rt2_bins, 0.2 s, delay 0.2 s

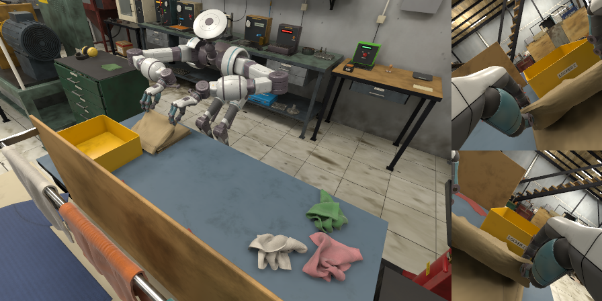R 814 51 119, 47 3 -88, 88 5 47, 1, tips 23 51 150, 29 73 154, 6 71 154. L 809 273 119, 47 -4 -88, -88 8 -47, 3, tips 23 -50 152, 30 -74 155, 6 -71 154. Base. Camera 1586 1185 825, -65 -45 -61, -60 80 5

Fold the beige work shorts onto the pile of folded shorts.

0 119 128 119 129 121 129 255 128 128 128 128 128 128 128 128 128 119 128 120 127 120 128 255 128 128 128 128 128 128 128 128 128 128 128 128
